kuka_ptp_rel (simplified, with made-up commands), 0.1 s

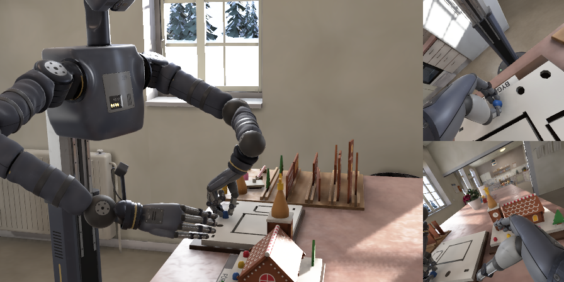R joints 53 70 -89 96 -145 -22 -84, 533 -234 1024, 13 89 -44, 98 -4 20, 96, tips 15 -12 123, 21 106 124, 4 106 125, -13 107 122, -28 104 102. L joints 64 15 -80 72 95 -94 -109, 466 32 947, 11 1 -99, 96 26 11, 10, tips 15 -32 124, 23 -57 125, 6 -58 125, -10 -43 56, -22 -42 51. Torso joints 824. Base. Camera 1211 -1238 1480, -51 83 -22, 85 52 -2

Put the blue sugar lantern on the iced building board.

L: PTP_REL {A1 -0.13, A2 -0.09, A3 -0.05, A4 -0.41, A5 -0.12, A6 0.10, A7 -0.35}
L: GRIP(0.0)
